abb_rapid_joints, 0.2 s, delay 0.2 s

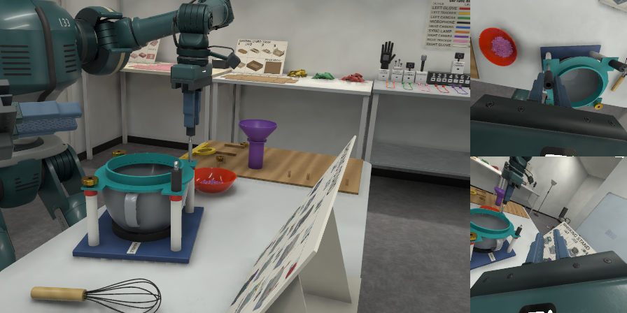R joints 69 57 -68 75 -13 61 -134, 569 -218 307, 24 97 -1, 69 -16 71, 20. L joints 112 37 -106 102 -73 84 -98, 450 146 229, -1 -1 -100, 35 -94 1, 18. Torso joints 344. Base. Camera 1096 -540 439, -58 76 -29, 79 62 4
T_ROB_R: MoveAbsJ [69.0,57.3,-68.5,74.7,-12.7,60.7,-134.0], vmax, fine, tool0;
T_ROB_R: g_MoveTo 19.7;
T_ROB_L: MoveAbsJ [112.0,37.2,-106.1,101.9,-72.7,84.0,-98.4], vmax, fine, tool0;
T_ROB_L: g_MoveTo 18.5;
Set_torso [344.3];
Set_base [0.0,0.0,0.0];

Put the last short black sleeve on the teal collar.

T_ROB_L: MoveAbsJ [111.1,37.3,-106.5,102.3,-73.7,83.1,-98.2], vmax, fine, tool0;
T_ROB_L: g_MoveTo 0.0;
